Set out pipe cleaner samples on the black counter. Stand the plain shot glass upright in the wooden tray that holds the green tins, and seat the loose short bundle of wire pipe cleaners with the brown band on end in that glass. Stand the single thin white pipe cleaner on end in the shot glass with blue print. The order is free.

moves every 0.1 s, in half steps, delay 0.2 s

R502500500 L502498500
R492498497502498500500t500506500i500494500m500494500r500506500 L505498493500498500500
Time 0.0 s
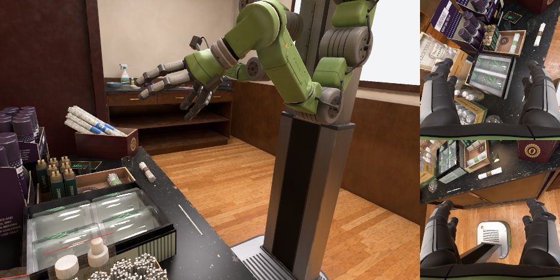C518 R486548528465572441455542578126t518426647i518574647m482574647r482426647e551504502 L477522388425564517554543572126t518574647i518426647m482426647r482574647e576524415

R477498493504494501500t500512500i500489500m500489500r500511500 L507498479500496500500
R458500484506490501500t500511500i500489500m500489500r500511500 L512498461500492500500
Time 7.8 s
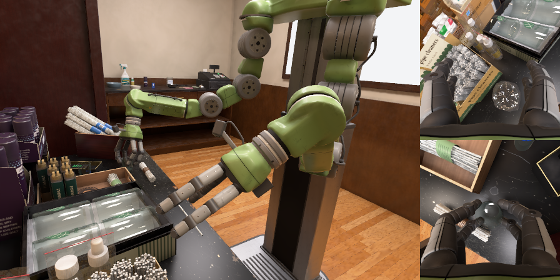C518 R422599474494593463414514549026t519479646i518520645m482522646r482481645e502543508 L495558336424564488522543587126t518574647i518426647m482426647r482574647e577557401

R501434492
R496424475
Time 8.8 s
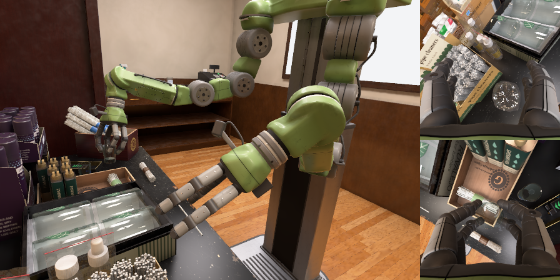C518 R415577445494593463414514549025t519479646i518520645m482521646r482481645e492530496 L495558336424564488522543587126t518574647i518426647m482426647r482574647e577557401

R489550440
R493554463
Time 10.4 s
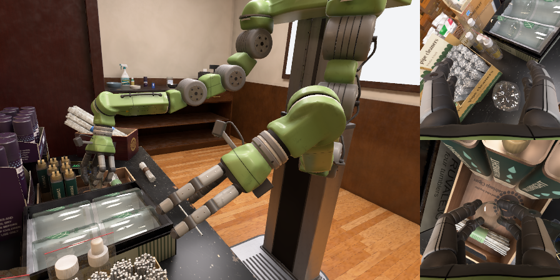C518 R411597427494593463414514549025t519479646i518520645m482521645r482481646e484528485 L495558336424564488522543587126t518574647i518426647m482426647r482574647e577557401

hold
hold
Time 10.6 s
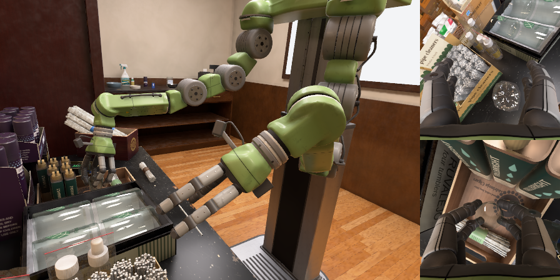C518 R411598427494593463414514549025t519479646i518520645m482521645r482481646e484528485 L495558336424564488522543587126t518574647i518426647m482426647r482574647e577557401

Rt499506498i501494498m501492497r501506498
Rt500502499i500498499m500497499r500502499
Rt500499500i500501500m500501500r500499500
Rt500499500i500501500m500501500r500499500
Rt500498500i500502500m500502500r500498500
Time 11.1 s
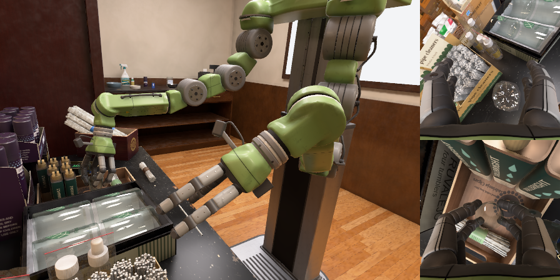C518 R411598427494593463414514549026t519479646i518520645m482521646r482480646e484528485 L495558336424564488522543587126t518574647i518426647m482426647r482574647e577557401

Rt500497500i500502500m500502500r500498500
Rt500494500i500506500m500506500r500492500
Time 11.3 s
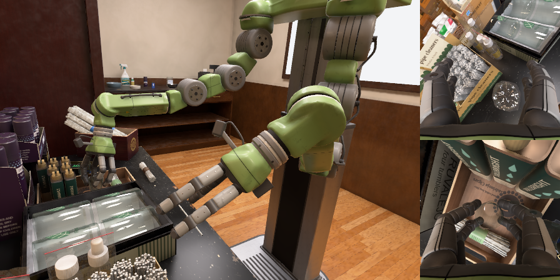C518 R411598427494593463414514549028t519478646i518521645m482522646r482479646e484528485 L495558336424564488522543587126t518574647i518426647m482426647r482574647e577557401

Rt500493501i500508501m500507501r500491501
R502500502t500494501i500507501m500506501
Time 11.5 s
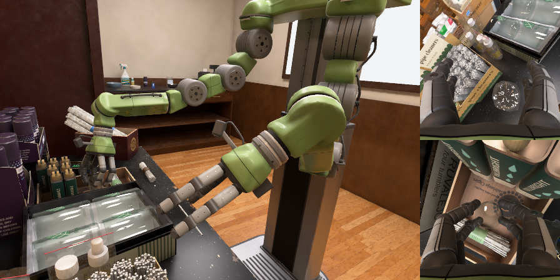C518 R411598427494593463414514549031t519476646i518523645m482524646r482478646e484528485 L495558336424564488522543587126t518574647i518426647m482426647r482574647e577557401

Ri500505501
Rm500502500r500498500
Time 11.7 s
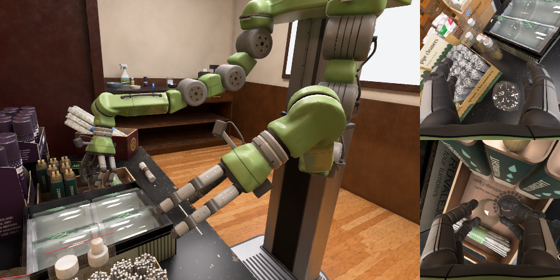C518 R411598427494593463414514549041t519471646i518528646m482528646r482472646e484528485 L495558336424564488522543587126t518574647i518426647m482426647r482574647e577557401

hold
Rm500501500r500499500
hold
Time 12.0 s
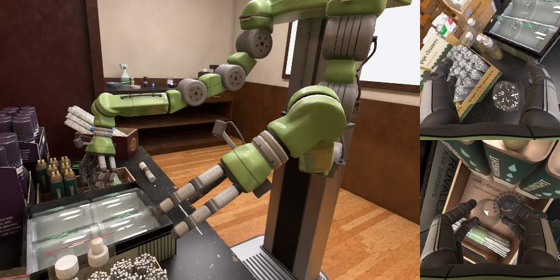C518 R411598427494593463414514549046t519469647i518531646m482531647r482469647e484528485 L495558336424564488522543587126t518574647i518426647m482426647r482574647e577557401

hold
R504482503t499503500i500498500m500497500r500503500
R504462503t499506499i500492499m500492499r500508499
R503442508504494501500t500502500i500498500m500498500r500502500
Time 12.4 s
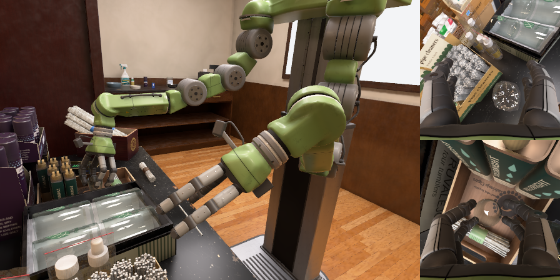C518 R411598427494593463414514549046t519469647i518531646m482531647r482469647e484528485 L495558336424564488522543587126t518574647i518426647m482426647r482574647e577557401

R506428515508486501500
R514426526514474502500t500498500
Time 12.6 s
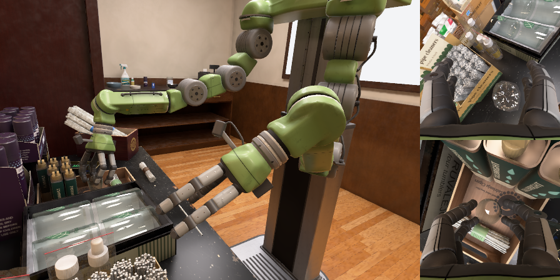C518 R411594428494593463414514549042t518472647i518529646m482528646r482472646e485527485 L495558336424564488522543587126t518574647i518426647m482426647r482574647e577557401

R527434538521464505500r500498500
R543458551525458506500m500501500
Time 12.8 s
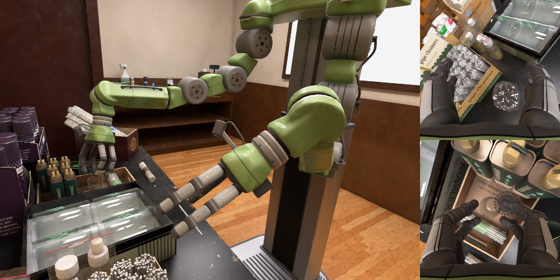C518 R412587429495594465411512545039t519472647i518527646m482527646r482473646e485525485 L495558336424564488522543587126t518574647i518426647m482426647r482574647e577557401

R556480559528456504500
R564494562528456504500e543526510
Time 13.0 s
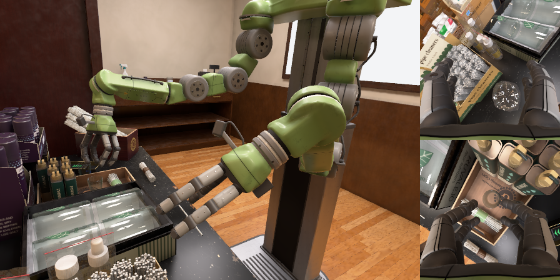C518 R414579433497596471406507534041t518471647i518528646m482528646r482472646e486524485 L495558336424564488522543587126t518574647i518426647m482426647r482574647e577557401

R566502562528456504500e547534513
R566510560526456504500
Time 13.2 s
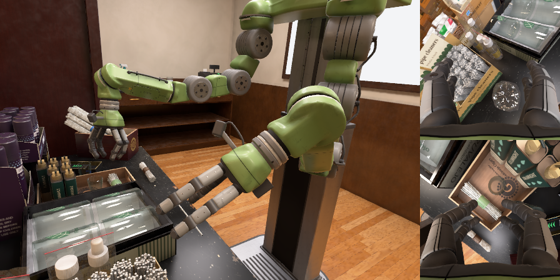C518 R420577440498598481402502518042t518471646i518528646m482529646r482471646e490525486 L495558336424564488522543587126t518574647i518426647m482426647r482574647e577557401

R566516560526456504500
R564524560528456504500
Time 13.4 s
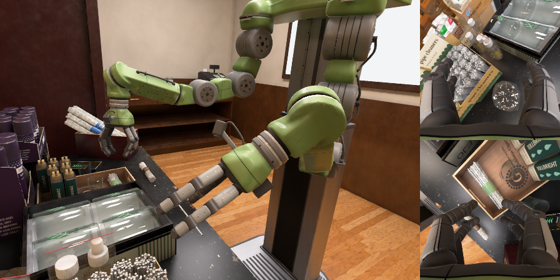C518 R427577446498599490400498502042t518471646i518528646m482529646r482471646e496529488 L495558336424564488522543587126t518574647i518426647m482426647r482574647e577557401

R561530555528456504500 L502498502
R552542546526458504500
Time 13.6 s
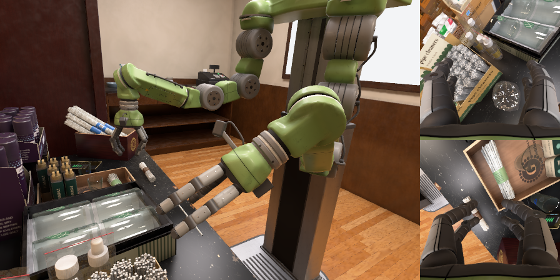C518 R434579453497600499401496486042t518471646i518528646m482529646r482471646e502533491 L495558336424564488522543587126t518574647i518426647m482426647r482574647e577557401

R539550534524464503500
R521546519516474502500
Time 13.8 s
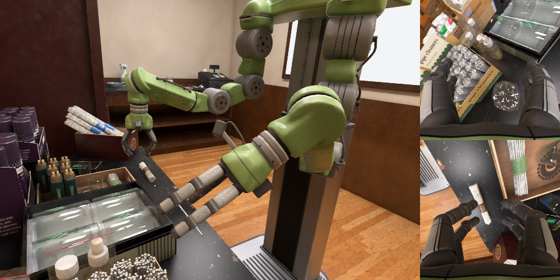C518 R440582459494599508405496469042t518471646i518528646m482529646r482471646e509537493 L495558336424564488522543587126t518574647i518426647m482426647r482574647e577557401

R509536507510486501500
R502520502504494501500
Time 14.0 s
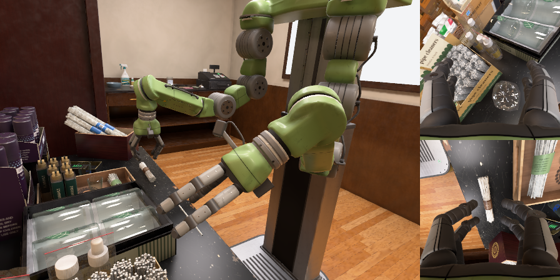C518 R444587463490598515410498456042t518471646i518528646m482529646r482471646e514542494 L495558336424564488522543587126t518574647i518426647m482426647r482574647e577557401

R502506502
hold
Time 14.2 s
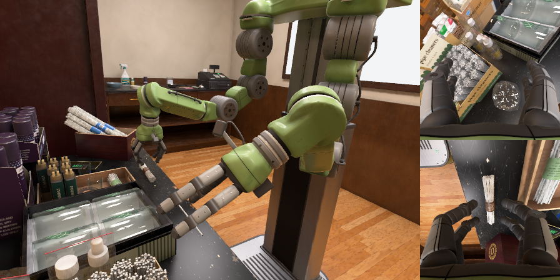C518 R445591464489598519413499451042t518471646i518528646m482529646r482471646e515544495 L495558336424564488522543587126t518574647i518426647m482426647r482574647e577557401

hold
R502516502
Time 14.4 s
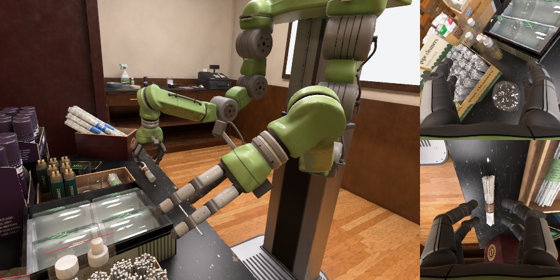C518 R445592464489598519413500450042t518471646i518528646m482529646r482471646e516545495 L495558336424564488522543587126t518574647i518426647m482426647r482574647e577557401

R501534504500498500500
R501546504
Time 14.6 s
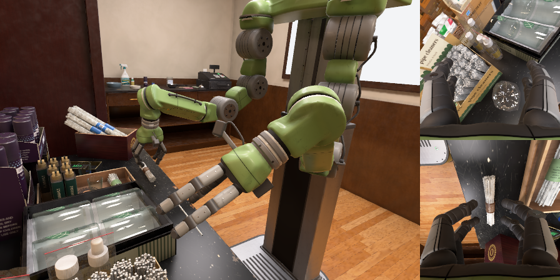C518 R445592464489598519413500450042t518471646i518528646m482529646r482471646e516545495 L495558336424564488522543587126t518574647i518426647m482426647r482574647e577557401

R502546502
R502538502
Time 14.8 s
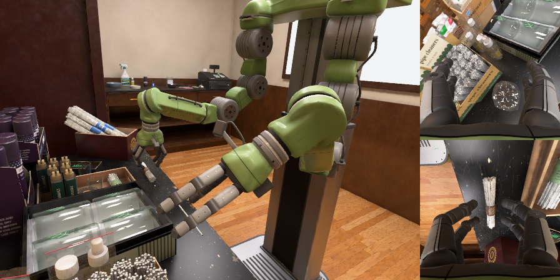C518 R445596465489598519414500449042t518471646i518528646m482529646r482471646e516546495 L495558336424564488522543587126t518574647i518426647m482426647r482574647e577557401

R502526502
R502512502
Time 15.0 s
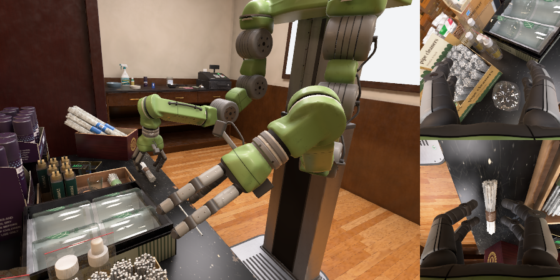C518 R445601465489598519414500449042t518471646i518529646m482529646r482471646e517548495 L495558336424564488522543587126t518574647i518426647m482426647r482574647e577557401

hold
hold
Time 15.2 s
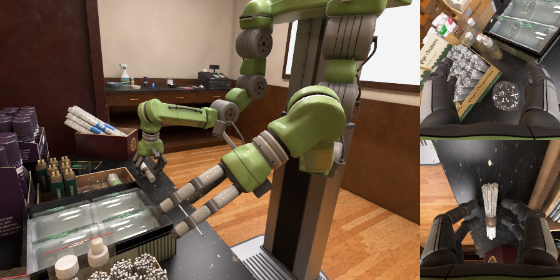C518 R445604465489598519414500449042t518471646i518529646m482529646r482471646e517548496 L495558336424564488522543587126t518574647i518426647m482426647r482574647e577557401

Rt500502500i500498500m500497500r500502500
Rt500508500i500492500m500492500r500508500
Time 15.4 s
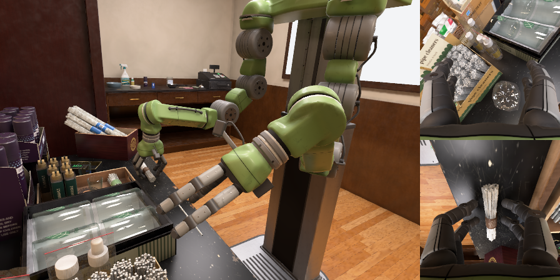C518 R445605465489598519414500449042t518471646i518528646m482529646r482471646e517549496 L495558336424564488522543587126t518574647i518426647m482426647r482574647e577557401

Rt500512500i500489500m500488500r500512500
Rt500512500i500489500m500488500r500512500
Rt500511500i500488500m500488500r500512500
